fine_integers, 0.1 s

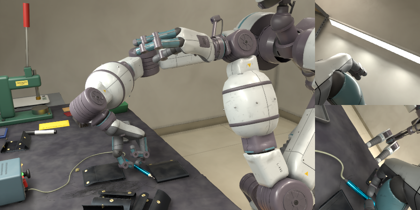R 731 13 765, -6 36 -93, -98 -18 0, 0, tips 23 42 133, 27 70 135, 9 55 82. L 694 69 1132, 78 -54 -30, -62 -68 -40, 119, tips 21 13 152, 30 -130 154, 6 -130 154. Camera 1012 869 1262, -37 -88 -31, -92 40 -3
73130,1320,76464,-22096,18352,4116,0,2327,4247,13298,2720,6982,13523,861,5466,8182,69419,6933,113211,21326,-12164,17916,11900,2137,1349,15194,2993,-12956,15361,579,-13006,15449

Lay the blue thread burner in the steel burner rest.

73087,1221,78564,-22101,18355,4127,0,2410,4542,13199,2719,6693,13417,860,5566,7982,69380,6945,113214,21330,-12157,17916,11900,2135,1348,15195,2993,-12954,15362,579,-13005,15450
